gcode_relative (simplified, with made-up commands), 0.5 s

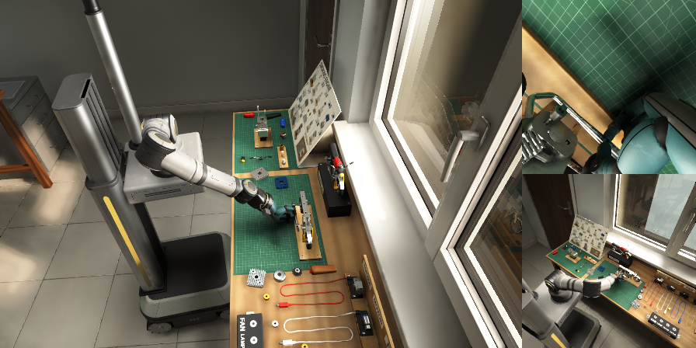R 473 -270 40, 98 -10 -15, -14 7 -99, 0, tips 15 29 90, 16 45 92, 5 38 53. Base. Camera 249 -1055 998, 10 72 -68, 98 -18 -5

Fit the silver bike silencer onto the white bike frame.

G91 G1 X5.4 Y-1.7 Z-0.1 A-1.0 B-1.1 C-1.9 S0.0
